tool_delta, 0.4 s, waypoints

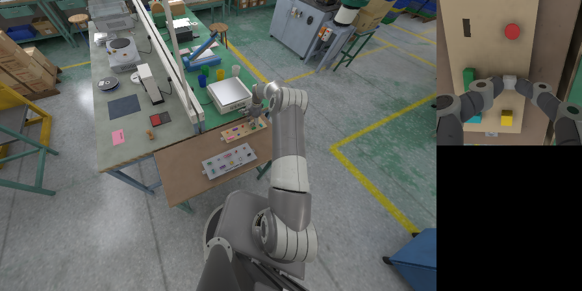R 241 849 693, 0 100 0, -43 0 90, 13, tips 0 -19 175, 30 120 161, 0 17 177, -30 119 162. Base. Head 20 60. Camera 884, 0 87 50, 100 0 0

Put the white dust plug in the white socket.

R508493481500500500487t500506498i500487509m500491497r500489508 B500500500
